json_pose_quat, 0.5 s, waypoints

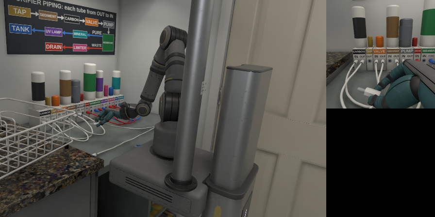R 450 -39 77, 36 68 -64, 93 -33 18, 2, tips 13 29 105, 13 50 106, 5 37 57. Base. Camera -312 725 447, 48 -84 -26, -85 -52 9
{"arm": {"position": [0.450, -0.039, 0.077], "rotation": [0.174, -0.715, -0.554, -0.390], "gripper": 0.002, "thumb": [0.013, 0.029, 0.105], "index": [0.013, 0.050, 0.106], "middle": [0.005, 0.037, 0.057]}, "base": [0.000, 0.000, 0.000]}

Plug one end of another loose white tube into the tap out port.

{"arm": {"position": [0.558, -0.014, 0.091], "rotation": [0.105, -0.840, -0.250, -0.470], "gripper": 0.000, "thumb": [0.018, 0.063, 0.085], "index": [0.020, 0.018, 0.086], "middle": [0.005, 0.038, 0.053]}}
